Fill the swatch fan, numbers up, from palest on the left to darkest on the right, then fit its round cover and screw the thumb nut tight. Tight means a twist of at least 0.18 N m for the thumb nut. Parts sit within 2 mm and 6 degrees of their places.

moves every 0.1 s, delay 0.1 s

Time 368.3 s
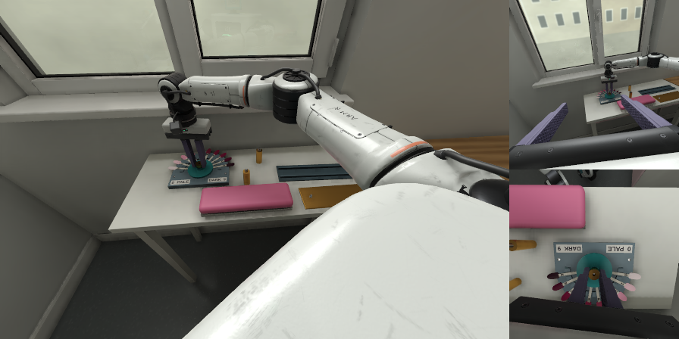C544 R450607362500600500400500506024e520535335 L414526243504532594600498496128e394575162 E460545

hold
hold
R500500500500511500500
R500500500500521500500
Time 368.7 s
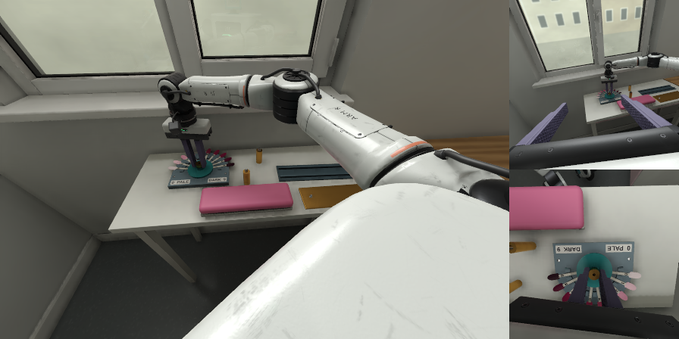C544 R450607362500600500400500508024e520535335 L414526243504533594600498496128e394575162 E460545

R500500500500524500500
R500500499500525500500
R500500499500525500500
R500500499500525500500e499497500
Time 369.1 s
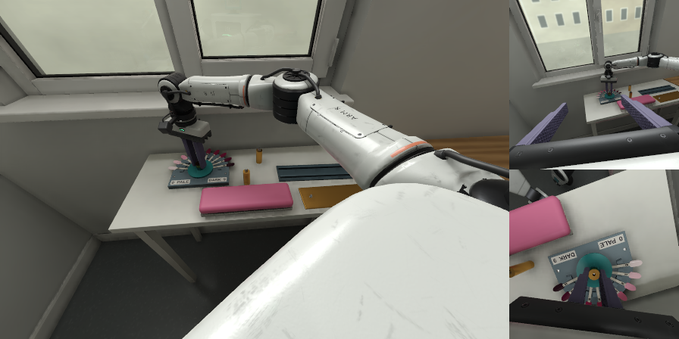C544 R450607362500600500409500541024e520535335 L414526243504533594600498496128e394575162 E460545

R500500500500525500500
R500500500500525500500
R500500500500526500500
R500500500500525500500
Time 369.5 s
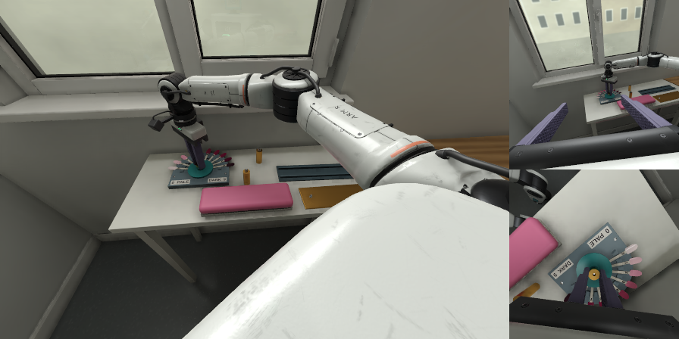C544 R450607362500600500430500571024e520534335 L414526243504532594600498496128e394575162 E460545

R500500500500516500500
hold
hold
R500500500500510500500
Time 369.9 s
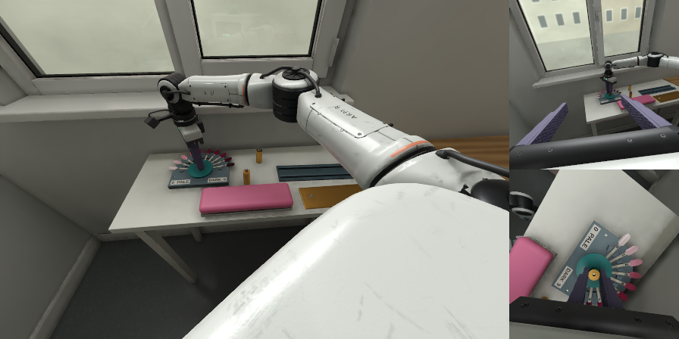C544 R450607361500600500448500585025e520534335 L414526243504532594600498496128e394575162 E460545

R500500500500517500500
R500500500500513500500
hold
hold
